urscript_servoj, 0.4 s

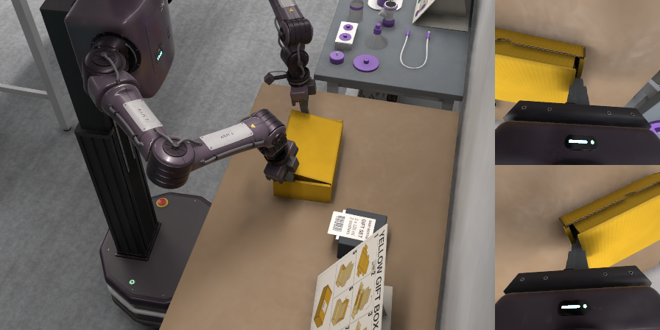R joints 78 46 -100 101 -55 -10 156, 497 -130 92, 17 26 -95, 26 92 30, 0. L joints 84 36 -104 96 -65 -14 153, 504 131 94, 17 -5 -98, -7 100 -6, 0. Torso joints 793. Base. Camera 702 -1286 1456, -18 64 -74, 98 21 -6
servoj([1.3693, 0.8098, -1.7436, 1.7556, -0.9530, -0.1697, 2.7303]) # right
rq_move(255) # right
servoj([1.4658, 0.6273, -1.8230, 1.6830, -1.1366, -0.2430, 2.6745]) # left
rq_move(255) # left
set_torso([0.793])
set_base([0.000, 0.000, 0.0000])

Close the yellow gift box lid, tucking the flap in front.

servoj([1.3675, 0.8205, -1.7336, 1.7649, -0.9409, -0.1554, 2.7234]) # right
rq_move(254) # right
servoj([1.4663, 0.6382, -1.8138, 1.6940, -1.1249, -0.2367, 2.6699]) # left
set_base([0.000, 0.000, -0.0001])
